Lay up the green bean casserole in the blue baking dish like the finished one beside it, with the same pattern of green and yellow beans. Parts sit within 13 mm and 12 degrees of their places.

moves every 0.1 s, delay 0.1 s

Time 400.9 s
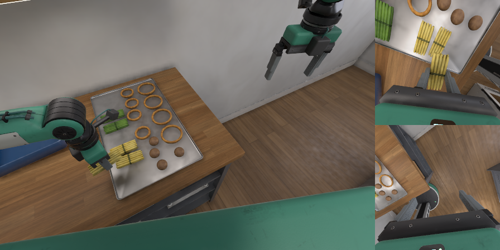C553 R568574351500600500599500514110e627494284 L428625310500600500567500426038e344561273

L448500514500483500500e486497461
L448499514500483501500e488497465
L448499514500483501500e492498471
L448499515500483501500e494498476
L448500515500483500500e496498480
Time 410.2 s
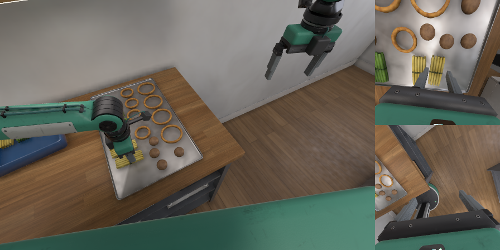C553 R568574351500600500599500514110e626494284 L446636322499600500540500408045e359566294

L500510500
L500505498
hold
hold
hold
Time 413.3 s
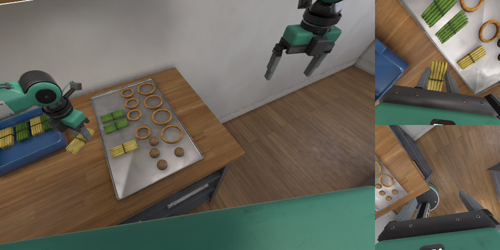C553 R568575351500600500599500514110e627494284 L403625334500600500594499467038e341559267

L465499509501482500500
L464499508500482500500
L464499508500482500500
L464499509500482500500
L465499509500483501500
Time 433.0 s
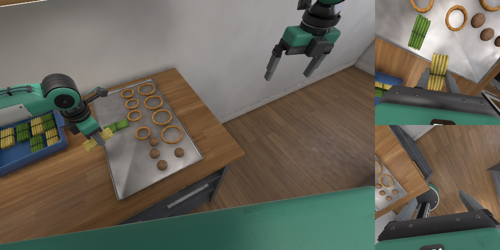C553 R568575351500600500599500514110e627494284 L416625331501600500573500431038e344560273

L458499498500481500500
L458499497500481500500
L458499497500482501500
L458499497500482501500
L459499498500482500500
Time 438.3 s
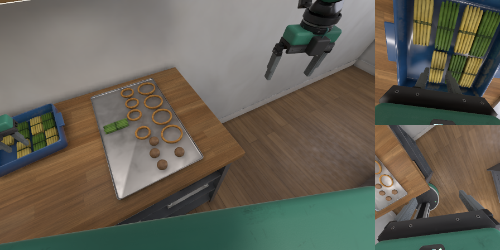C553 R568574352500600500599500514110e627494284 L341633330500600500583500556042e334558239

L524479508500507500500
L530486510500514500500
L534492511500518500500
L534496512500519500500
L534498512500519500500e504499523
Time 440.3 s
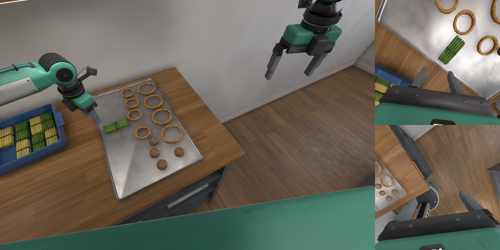C553 R568574351500600500599500514110e627494284 L407625355500600500581500441053e350559283

L526511509500519500500
L519515506500519500500
L511515503501518500500
L505512501501517500500
L502507500500511500500
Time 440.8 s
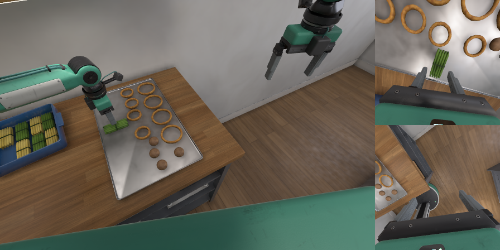C553 R568574351500600500599500514110e626494283 L419631360499600500556501417053e357562292

L500503499
hold
hold
L500499499
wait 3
L499499499
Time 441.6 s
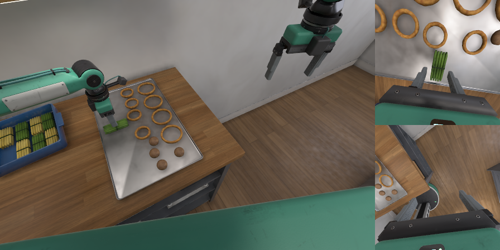C553 R568574351500600500599500514110e627494283 L420634360499600500547501412053e358564293

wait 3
L500508498500500499497e501501501
L501517497
L501520497
L500517498500500500497
L500513499
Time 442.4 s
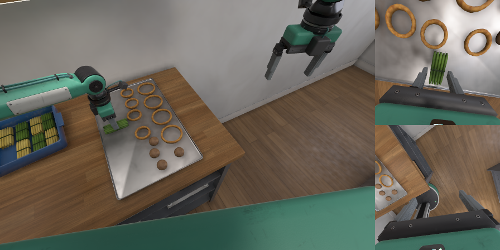C553 R568574351500600500599500514110e627494284 L420640359500600500547500412050e358565293

L500508499501500500497
L500504499
L500501499500500500497
hold
L500499499500500500497
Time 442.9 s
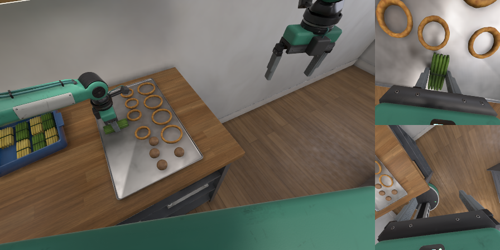C553 R568574351500600500599500514110e627494284 L420644359500600500547500412041e358568293

hold
hold
L500499499500500500497
L500496499
L500488499
L499480499
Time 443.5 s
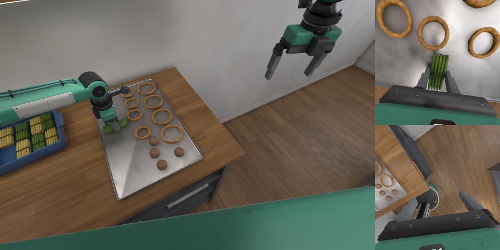C553 R568574351500600500599500514110e627494283 L420643359500600500547500412038e358568293

L497473498
L492468496500498499500
L483468492500490499500e489484488
L473473488500484500500
L466481485500482500500
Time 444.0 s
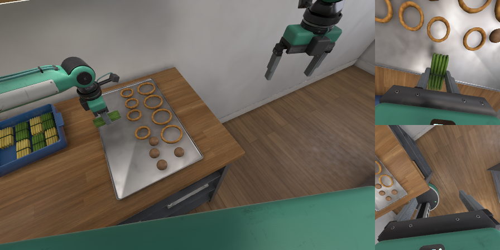C553 R568574351500600500599500514110e627494283 L415629357501600500556500417038e354561289

L462489483500482500500
L461495483499481500500
L461498484499481500500
L461499483500482500500
L460499483500482501500e486495470
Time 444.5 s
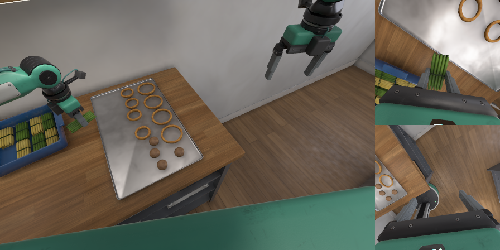C553 R568574351500600500599500514110e627494284 L393625348501600500582499443038e343559270

L460499483500481501500
L461499483500481500500
L461500483500482500500
L461499484500482500500
L461499484500481500500
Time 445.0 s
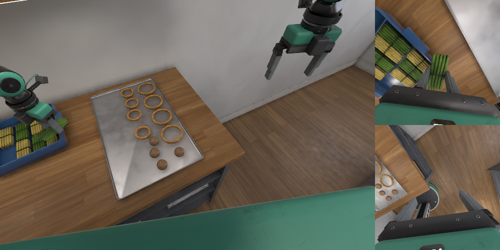C553 R568574351500600500599500514110e627494284 L373625340500600500596500471038e338558257

L461499483499481501500
L461499483499482501500
L461499483500482500500
L461499483500481500500
L461499483500481500500
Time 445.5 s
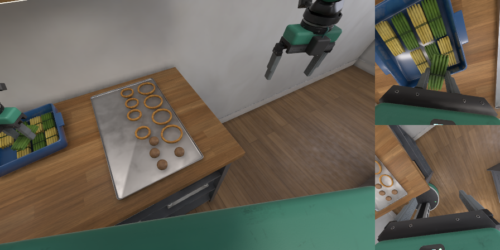C553 R568574352500600500599500514110e627494284 L352625332501600500600499506038e335558243

L462500483500482501500
L463502484500482501500
L467504486500482500500
L475506488500481500500
L484509492500481501500
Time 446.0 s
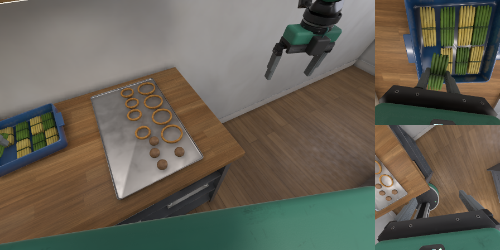C553 R568574352500600500599500514110e627494284 L333626324501600500592499540038e334558233

L491509496500485501500
L497505498500492500500
L500502498
hold
hold
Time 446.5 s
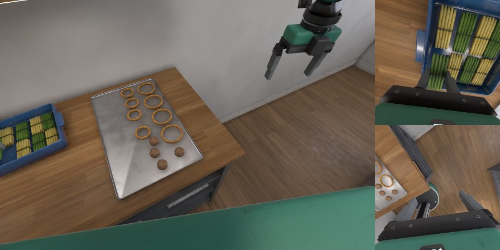C553 R568574352500600500599500514110e627494284 L329630322500600500583500556038e334558231

hold
hold
L501498500
L502498500
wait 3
L501507499e499498503
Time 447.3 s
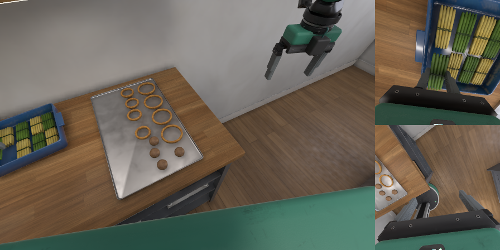C553 R568574352500600500599500514110e627494284 L329630323500600500583500555038e334558231

L502515499501499500500e500499504
L501518499
L501519498
L501516499
L501513499
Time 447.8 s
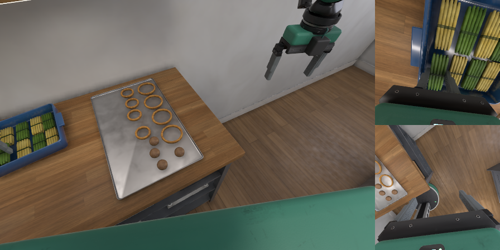C553 R568574352500600500599500514110e627494284 L329639322500600500583499556038e334558233

L501509499500500501500
L501505499500500501504
L501502499
hold
hold
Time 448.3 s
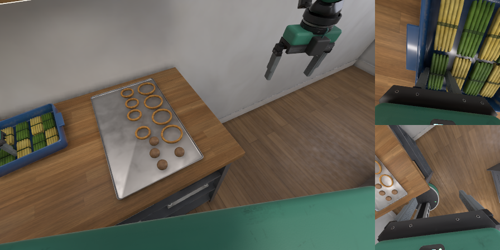C553 R568574352500600500599500514110e627494284 L329643322500600500583500556042e334559234

hold
L501488500
L501477500
L503467499
L508463499500500500511
L524468500
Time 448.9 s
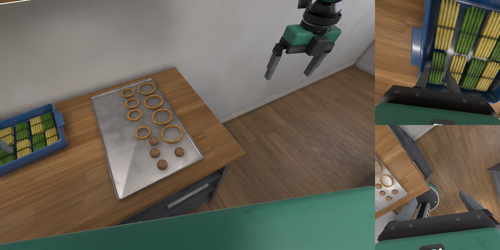C553 R568574352500600500599500514110e627494284 L330633322500600501583500556046e334558231

L541476501
L551486501
L554494502
L554498501e500499516
L554499501e501499519
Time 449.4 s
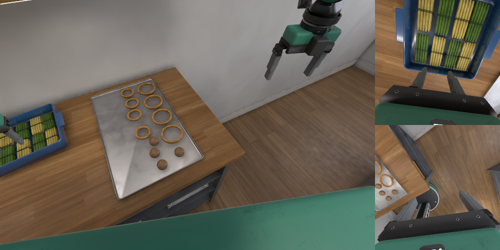C553 R568574352500600500599500514110e627494284 L353625323499600500583500556053e334557234

L554499501e502501521
L555499501e502502524
L554499501e503500527
L554499501
L554499501
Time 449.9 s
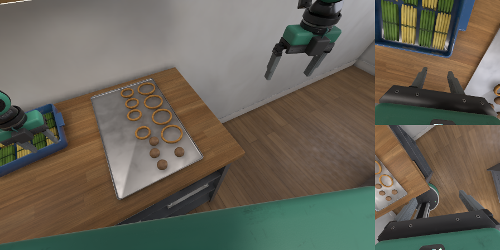C553 R568574352500600500599500514110e627494284 L379625324499600500583500556053e335557244

L554499501
L554499501
L554499501500500499500
L553499501e516500543
L554499501
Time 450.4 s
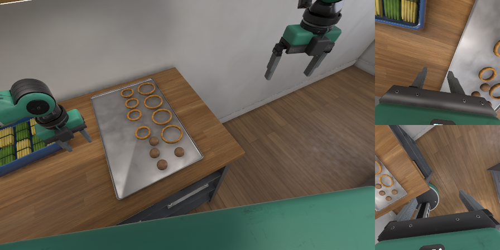C553 R568574352500600500599500514110e627494284 L408624325499600500583500556053e340560263

L554499501
L554500501
L553499501
L553499501
L553500500e536502543
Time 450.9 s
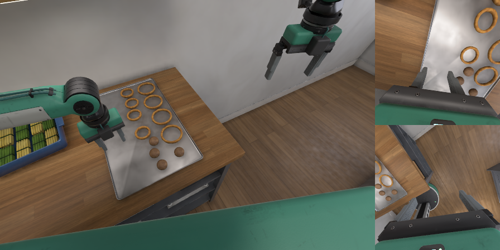C553 R568574351500600500599500514110e627494284 L436624326500600500583500556053e353561287

L552503500
L545508501
L536514501
L523516499500501499500
L511516499
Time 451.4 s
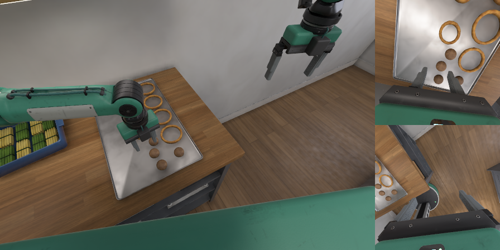C553 R568575351500600500599500514110e626494283 L463629327499600500583500556053e373566308

L503511499
L500505499
L500501499
hold
hold
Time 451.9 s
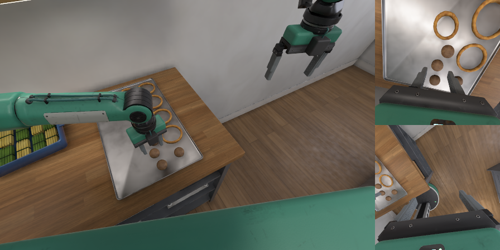C553 R568574351500600500599500514110e626494284 L465633327500600500583500555053e375568308

hold
hold
hold
L497500498
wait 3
L499509500500499500497
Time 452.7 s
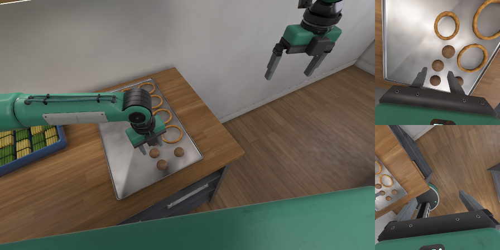C553 R568574351500600500599500514110e626494284 L464633327500600500583500555053e374568308

L499519500
L499522499500500500500e503509500
L499519499500501500497
L500514499
L500509499500500500497
